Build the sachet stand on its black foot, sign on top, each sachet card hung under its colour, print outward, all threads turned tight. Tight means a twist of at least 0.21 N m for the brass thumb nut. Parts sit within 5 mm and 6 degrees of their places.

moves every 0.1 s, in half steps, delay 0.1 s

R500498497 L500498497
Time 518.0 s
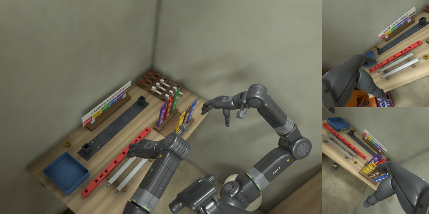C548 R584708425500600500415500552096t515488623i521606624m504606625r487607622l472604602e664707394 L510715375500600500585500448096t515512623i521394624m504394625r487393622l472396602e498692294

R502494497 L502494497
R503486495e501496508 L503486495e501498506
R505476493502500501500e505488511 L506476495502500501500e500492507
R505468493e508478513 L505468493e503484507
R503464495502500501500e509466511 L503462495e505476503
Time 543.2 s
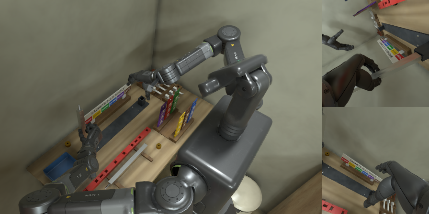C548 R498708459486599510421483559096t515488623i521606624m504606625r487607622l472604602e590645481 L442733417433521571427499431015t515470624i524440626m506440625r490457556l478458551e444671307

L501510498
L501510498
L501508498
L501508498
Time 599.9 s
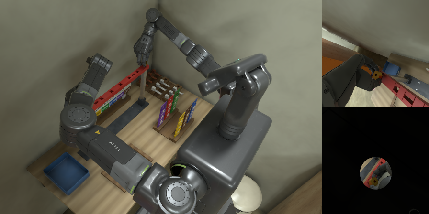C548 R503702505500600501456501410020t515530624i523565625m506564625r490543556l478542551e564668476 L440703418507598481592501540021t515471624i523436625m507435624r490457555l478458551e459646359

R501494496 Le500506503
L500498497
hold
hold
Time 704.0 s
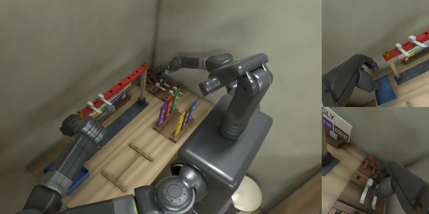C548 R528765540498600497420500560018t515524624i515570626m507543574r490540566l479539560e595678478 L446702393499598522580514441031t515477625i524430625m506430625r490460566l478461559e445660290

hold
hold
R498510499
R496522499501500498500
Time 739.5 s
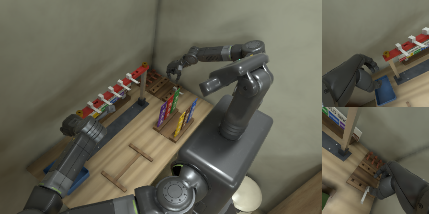C548 R549748527511599498419510558017t515524624i515570625m506543574r490540566l479539559e618658477 L446702393499598522580514441031t515477625i524430625m506430625r490460566l478461559e445660290

R529582535
R517570521
R507542508
hold
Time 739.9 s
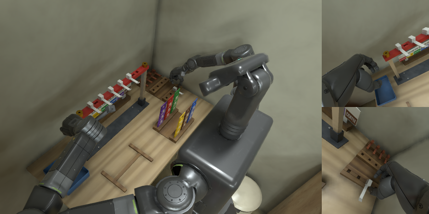C548 R555764534511599496419511558017t515524624i515570625m506543574r490540566l479539559e612666478 L446702393499598522580514441031t515477625i524430625m506430625r490460566l478461559e445660290

hold
R500494497500500500500
hold
hold
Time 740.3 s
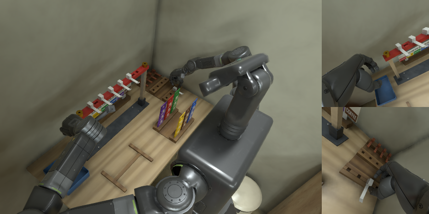C548 R554765534511599496419511558017t515524624i515570625m506543574r490540566l479539559e612666478 L446702393499598522580514441031t515477625i524430625m506430625r490460566l478461559e445660290

R498510499
R497520500500502500500
R499528502
R498526499
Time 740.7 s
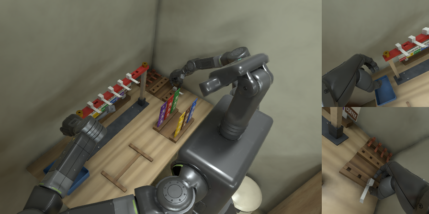C548 R554768535511599496420511559017t515524624i515570625m506543574r490540566l479539559e609669478 L446702393499598522580514441031t515477625i524430625m506430625r490460566l478461559e445660290

R500516497
hold
hold
hold
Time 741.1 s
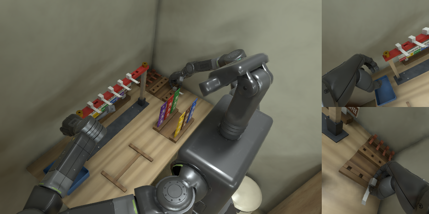C548 R554771535511599496420511559017t515524624i515570625m506543574r490540566l479539559e608671478 L446702393499598522580514441031t515477625i524430625m506430625r490460566l478461559e445660290

hold
hold
hold
R500496497
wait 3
Rt501504500i500495500
hold
Rt500504500i500495500
Rt500504500i500495500
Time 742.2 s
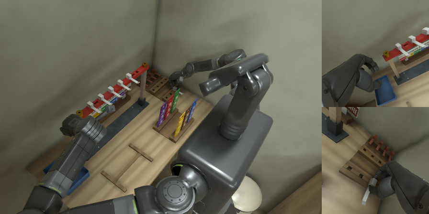C548 R554771535511599496420511559012t515528624i515566625m506543574r490540566l479539559e608671478 L446702393499598522580514441031t515477625i524430625m506430625r490460566l478461559e445660290

Ri500495500
Rt500499500i500498500
Rt500507498i501493497m500500499r500500499l500500499
Rt501514496i502486495m500500497r500500497l500500497
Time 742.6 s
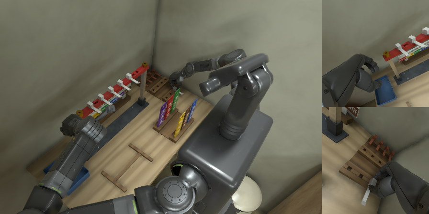C548 R554771535511599496420511559010t515528624i515564626m506543574r490540566l479539559e608671478 L446702393499598522580514441031t515477625i524430625m506430625r490460566l478461559e445660290

Rt502520494i503481493l501500497
Rm500500497r500500497
Rt502519494m500500497r500500497l501501498
Rm500500497l500500498
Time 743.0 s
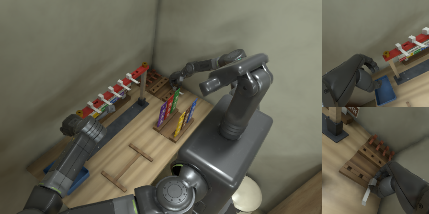C548 R554771535511599496420511559008t515530624i515562625m506544571r490540562l479539556e608671478 L446702393499598522580514441031t515477625i524430625m506430625r490460566l478461559e445660290

R500484497m500500497r500500497l500500498
R500460497m500500497r500500497l500500498e513470503
R494434488e522448504
R484416472m500500497r500501498l500501498
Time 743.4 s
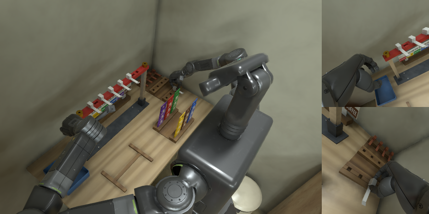C548 R554767535511599496420511559007t515530624i515562625m507544567r490540559l479540554e611666479 L446702393499598522580514441031t515477625i524430625m506430625r490460566l478461559e445660290

R471410455
R463406443e546466490
R458408437m500501498r499501499l500501499e541474489
R456406436
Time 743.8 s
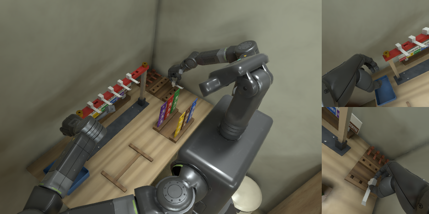C548 R548749526511599496420511559007t515530624i515562625m507544565r490541558l479541552e619657477 L446702393499598522580514441031t515477625i524430625m506430625r490460566l478461559e445660290

R455406434
R455408434r500501499
R455408434
R453408433
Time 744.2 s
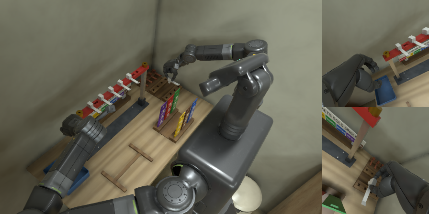C548 R538730513511599497420510559008t515530624i515562625m507545563r490542557l478542551e623654475 L446702393499598522580514441031t515477625i524430625m506430625r490460566l478461559e445660290

R452408435
R449410435
R445410437
R441412439e457470513
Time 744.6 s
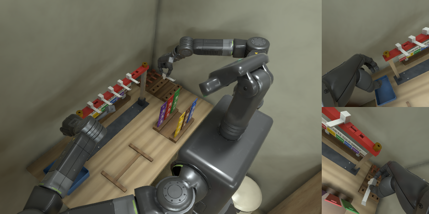C548 R528712500510599497420510559008t515530624i515562625m507545563r490542556l478542551e619650477 L446702393499598522580514441031t515477625i524430625m506430625r490460566l478461559e445660290

R432416445e439458513
R423424453
R409440470
R395462492
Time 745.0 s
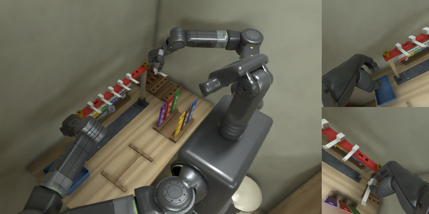C548 R514696491511599496420511559008t515530624i515562625m507545563r490542556l478542551e605642480 L446702393499598522580514441031t515477625i524430625m506430625r490460566l478461559e445660290

R400492506
R424516510
R455522509
R482514504
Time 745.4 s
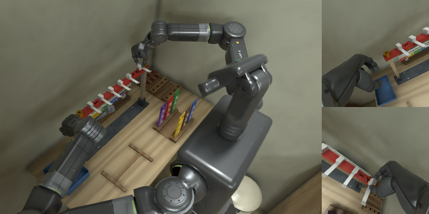C548 R495696492511599496420512559008t515530624i515562625m507545563r490542556l478542551e589641481 L446702393499598522580514441031t515477625i524430625m506430625r490460566l478461559e445660290

hold
hold
R504498498
hold
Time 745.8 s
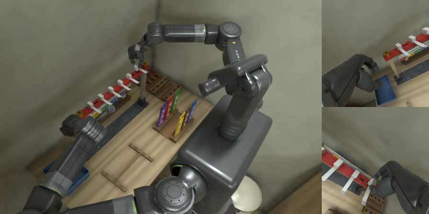C548 R494697492511599496420511559008t515530624i515562625m507545563r490542556l478542551e588641481 L446702393499598522580514441031t515477625i524430625m506430625r490460566l478461559e445660290

R503502500497502500500
R504506501
R504508501
R503506500498500499500
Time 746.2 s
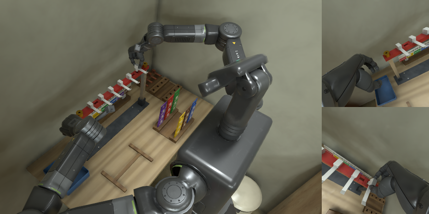C548 R495698493511599495420512559008t515530624i515562625m507545563r490542556l478542551e588642481 L446702393499598522580514441031t515477625i524430625m506430625r490460566l478461559e445660290

R501506498
R500508497
R500508497
R501508498
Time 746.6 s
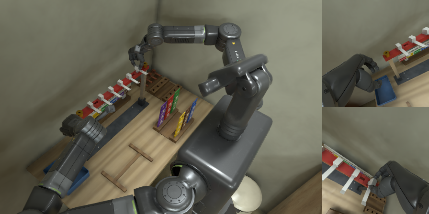C548 R495700493511599494420513559008t515530624i515562625m507545563r490542556l478542551e588643481 L446702393499598522580514441031t515477625i524430625m506430625r490460566l478461559e445660290

R502508497
R502508497
R501508498
R501508498
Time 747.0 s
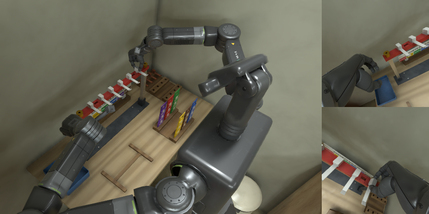C548 R495702493511599494420513559008t515530624i515562625m507545563r490542556l478542551e588643481 L446702393499598522580514441031t515477625i524430625m506430625r490460566l478461559e445660290

R501504498
hold
hold
hold
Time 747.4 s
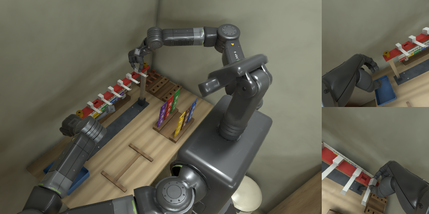C548 R495703493511599494420513559008t515530624i515562625m507545563r490542556l478542551e588644481 L446702393499598522580514441031t515477625i524430625m506430625r490460566l478461559e445660290

hold
R503498500
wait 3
Rt500510497i501491497
Rt500499500i500499500
Ri500501500
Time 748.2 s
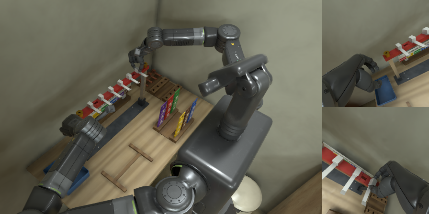C548 R495703493511599494420513559008t515530624i515562625m507545563r490542556l478542551e588644481 L446702393499598522580514441031t515477625i524430625m506430625r490460566l478461559e445660290

Rt500499500i500501500
Rt500499500i500502500
Rt500498500i500503500
Rt500496500i500504500
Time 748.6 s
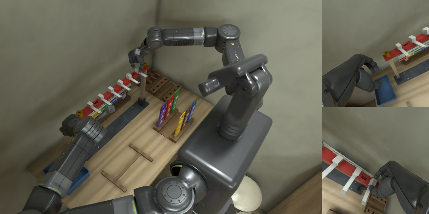C548 R495703493511599494420513559012t515528624i515565625m507545563r490542556l478542551e588644481 L446702393499598522580514441031t515477625i524430625m506430625r490460566l478461559e445660290

Rm500500501r500500501l500500501
Ri500503500m500499505r500500503
Rm500500506r500499503l501498505
R502484497m500500506r500498507l500499503e498488499
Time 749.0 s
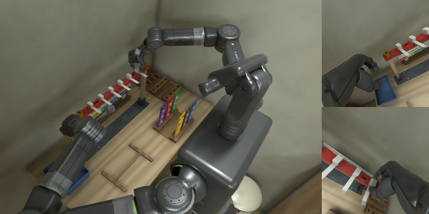C548 R495703493511599494420513559017t515524624i515569625m507544566r490542558l478542552e588644481 L446702393499598522580514441031t515477625i524430625m506430625r490460566l478461559e445660290

R502462497m500500506
R512444494501500506500m500500502l501498503
R533442487499500514500m499500502r500500502l501498503
R557448481499500524500m499500502r500500502
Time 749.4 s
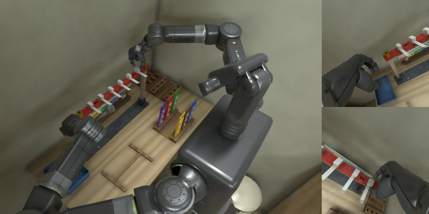C548 R496696492509599494420511559018t515524624i515570625m507544572r490540564l479539557e593641481 L446702393499598522580514441031t515477625i524430625m506430625r490460566l478461559e445660290

R580460476499500534500l500500502
R586470473499498537500m500500502
R578478474500498533500
R553484480498498522500
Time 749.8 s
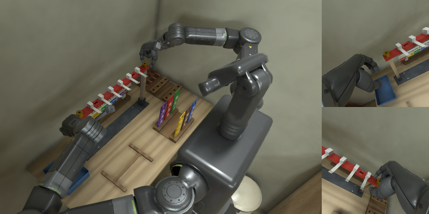C548 R510688487486599494419492559018t515524624i515570625m506544574r490540566l479539559e619647477 L446702393499598522580514441031t515477625i524430625m506430625r490460566l478461559e445660290

R523492490499500512500
hold
hold
hold
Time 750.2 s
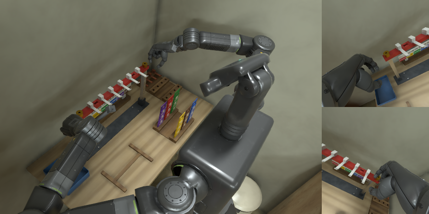C548 R515687485478597494420485558018t515524624i515570625m506544574r490540566l479539559e624649475 L446702393499598522580514441031t515477625i524430625m506430625r490460566l478461559e445660290

hold
hold
B497502500
B488509501
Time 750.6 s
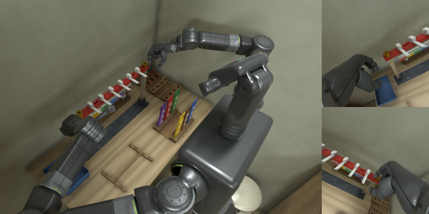C548 R515687485478597494420486559018t515524624i515570625m506544574r490540566l479539559e624649475 L446702393499598522580514441031t515477625i524430625m506430625r490460566l478461559e446660290

B475519501
B464528501
B457533502
B456534502
